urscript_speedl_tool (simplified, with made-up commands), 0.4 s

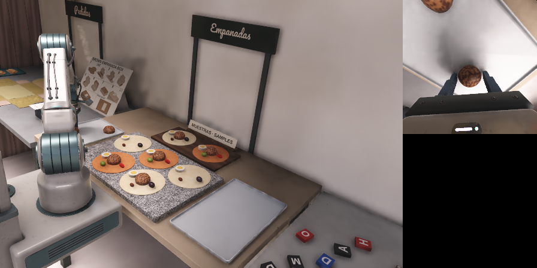R -547 646 1332, 0 100 -1, 3 -1 -100, 61. Base. Camera 1489, 4 42 91, 100 -9 0

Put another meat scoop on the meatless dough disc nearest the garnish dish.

speedl(in_tool([0.000, 0.000, 0.008, 0.01, 0.00, 0.00]), a=5)
rq_move(114)
set_base([0.000, 0.000, 0.000])
